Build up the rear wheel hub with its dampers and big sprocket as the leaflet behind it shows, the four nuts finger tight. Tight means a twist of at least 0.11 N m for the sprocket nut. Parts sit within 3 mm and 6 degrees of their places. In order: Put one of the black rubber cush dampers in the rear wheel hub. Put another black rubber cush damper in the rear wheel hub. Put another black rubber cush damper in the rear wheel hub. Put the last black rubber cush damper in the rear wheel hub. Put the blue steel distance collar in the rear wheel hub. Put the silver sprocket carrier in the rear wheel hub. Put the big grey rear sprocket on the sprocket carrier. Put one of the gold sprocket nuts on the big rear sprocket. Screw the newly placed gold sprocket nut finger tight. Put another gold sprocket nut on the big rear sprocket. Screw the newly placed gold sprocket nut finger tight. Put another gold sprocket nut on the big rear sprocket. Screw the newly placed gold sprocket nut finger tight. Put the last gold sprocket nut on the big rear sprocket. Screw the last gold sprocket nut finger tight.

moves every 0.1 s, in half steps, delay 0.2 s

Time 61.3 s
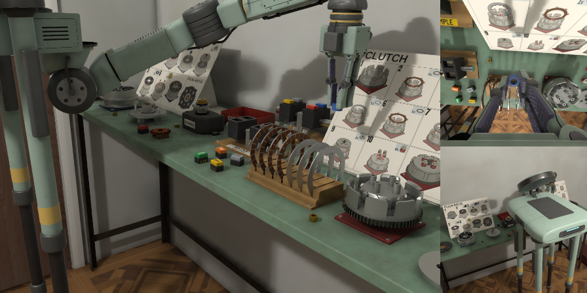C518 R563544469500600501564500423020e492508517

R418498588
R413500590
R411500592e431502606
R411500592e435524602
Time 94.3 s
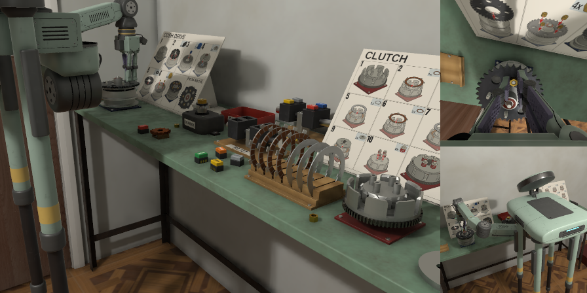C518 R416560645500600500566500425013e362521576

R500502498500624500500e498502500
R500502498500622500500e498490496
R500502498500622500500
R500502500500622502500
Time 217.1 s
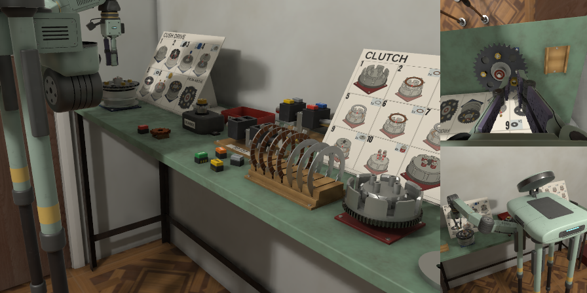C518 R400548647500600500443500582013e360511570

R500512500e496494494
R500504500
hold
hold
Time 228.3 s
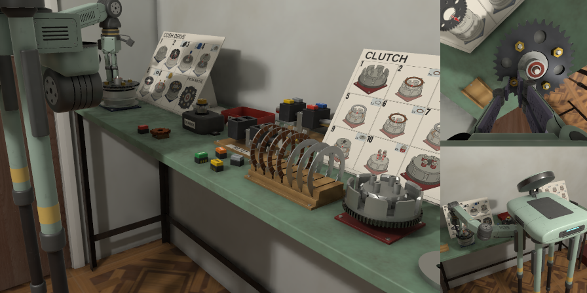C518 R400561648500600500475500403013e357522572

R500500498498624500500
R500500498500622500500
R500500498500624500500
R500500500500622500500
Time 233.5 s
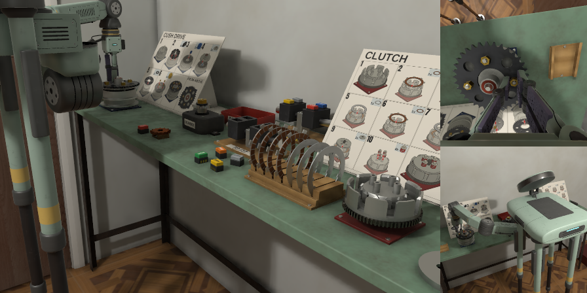C518 R401561647500600500461500592013e358514569

R500500500500622500500
R500500500500624500500
R500500500500620500500
R502500500500620500500
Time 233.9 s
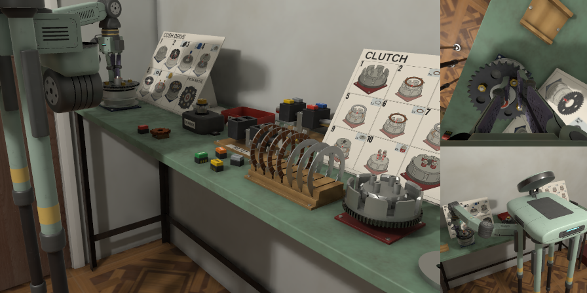C518 R400561647500600501547500588013e357518570

R502500500498622500500
R502500500498624500500
R502500500500624500500e500498500
R502500500500624500500
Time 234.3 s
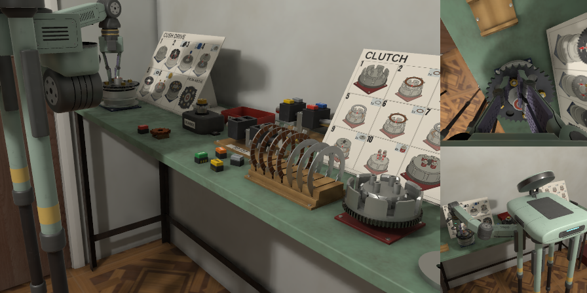C518 R400561647500600500598500520013e356521571

R502500500500622500500
R502502500498620500500
R502502500498620500500e502488496
R502500500500620500500
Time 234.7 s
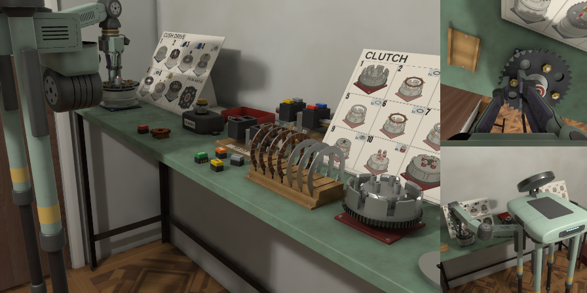C518 R400561648500600500568500426013e357523572

R502500500500624500500
R502500500498624500500
R502500498498620500500e500494496
R502500498500624500500
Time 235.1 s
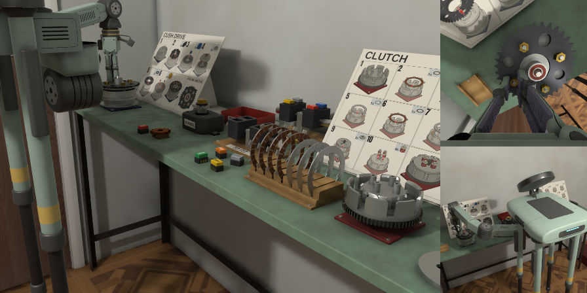C518 R400561648500600500496500400013e357522572

R500500498500624500500
R500500500498624500500
R500500500498620500500
R500500498500620500500
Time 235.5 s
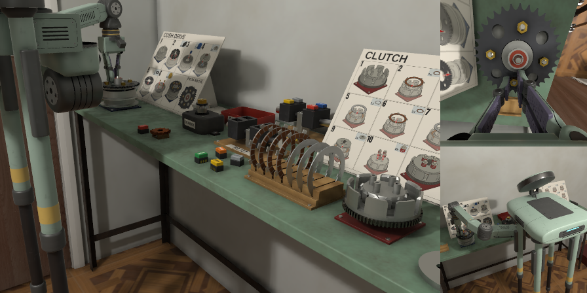C518 R401561648500600500419500441013e357522572

R500500498500614500500
R500500500500574500500
R500500500500528500500
hold
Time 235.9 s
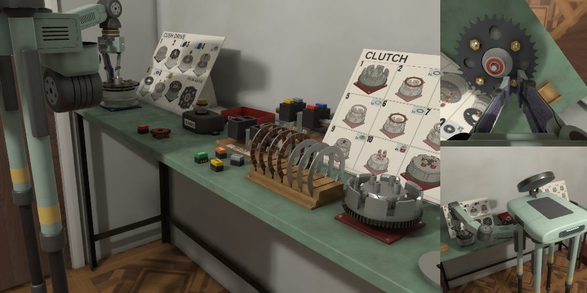C518 R401561647500600500404500529013e356525573

R500500500
R500500500500500500510
R500500500500500500507
hold
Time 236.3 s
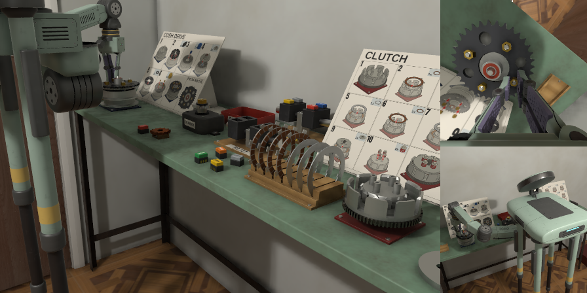C518 R401561647500600500406500535013e356525573

hold
R500500500500492500500
R500500500500450500500
R500500500500406500500
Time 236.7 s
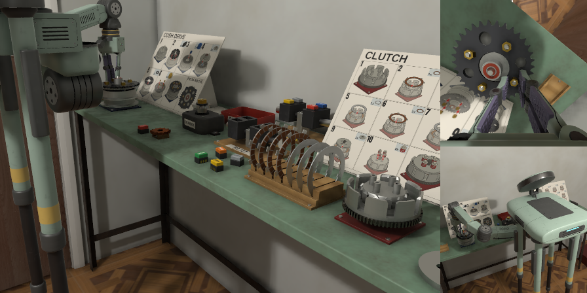C518 R401561647500600500406500534020e356525573

R500500500500386500500e502480496
R500500502500380500500
R496500502500380500500
R494500504500380500500
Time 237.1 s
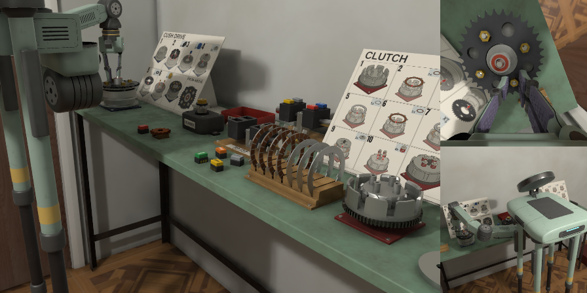C518 R401561647500600500402500480020e357523572

R492500502500380500500
R496500498500382500500
R498500496500378500500
R502500498502380500500
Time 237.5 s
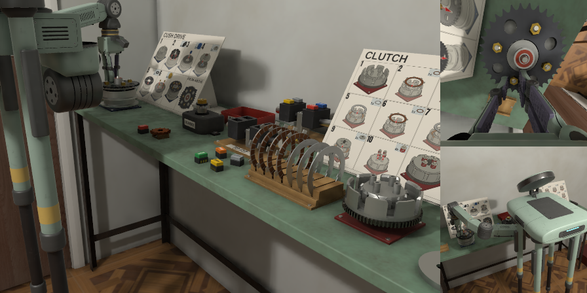C518 R399561648500600499464499407020e357519571

R506500500502380500500
R508500502500380500500
R506500504500382500500
R504500506500380500500
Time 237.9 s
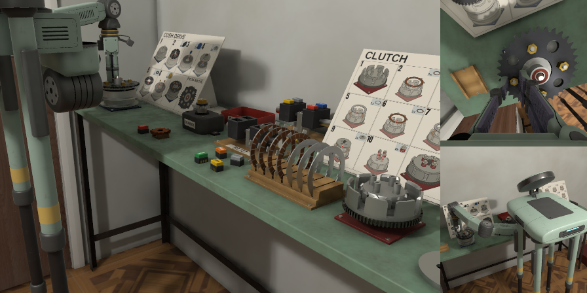C518 R400561648500600500549500413020e358515570

R500500506500380500500
R496500502500380500500e500498500
R496500498500378500500
R498500494502382500500e494496492
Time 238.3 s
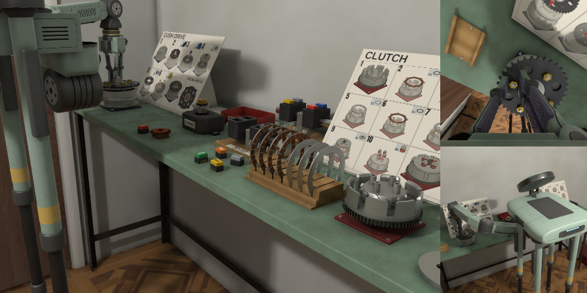C518 R401561649500600500596500471020e359512570

R500500494502378500500e492504496
R500500494500380500500
R502500498500380500500e498504500
R502500498500380500500
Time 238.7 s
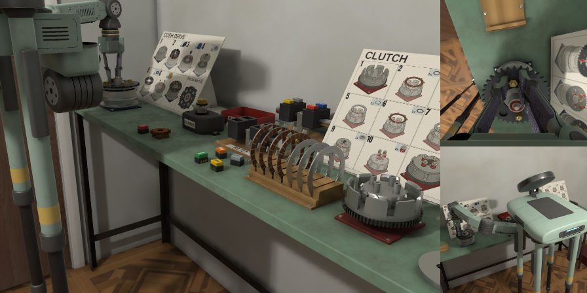C518 R400561648500600501583500556020e358513569

R502500500500382500500e502494498
R500500500500378500500e500504502
R500500500500382500500
R500500500500386500500e502494498
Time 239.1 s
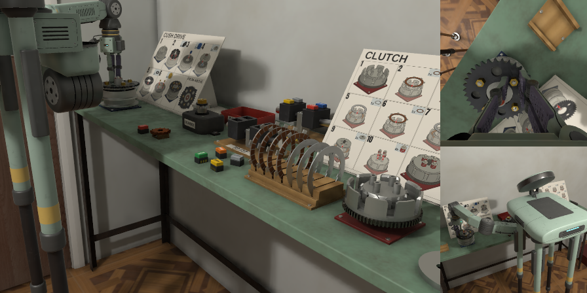C518 R401561647500600500499500600020e358512569

R502500500500418500500
R500500500500456500480e498506502
R500500500500480500500
hold
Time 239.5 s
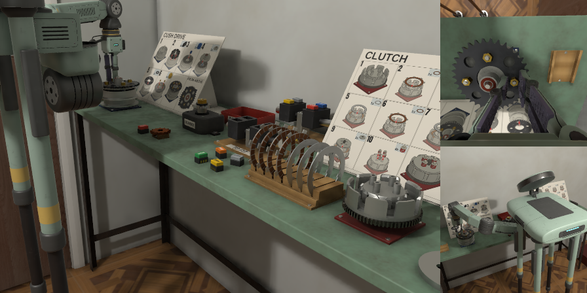C518 R401561647500600500435500576020e358512569

hold
hold
hold
R500500500500508500500
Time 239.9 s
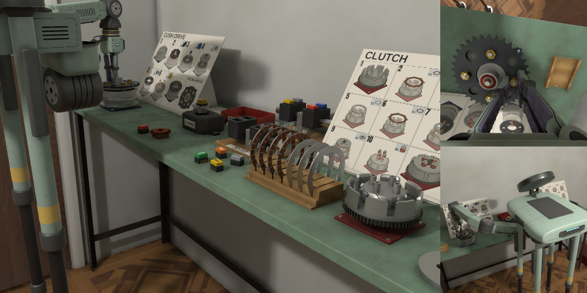C518 R401561647500600500431500573014e358512569

R500500500500550500500
R500500500500594500500
R500500500500618500500
R500500500500622500500
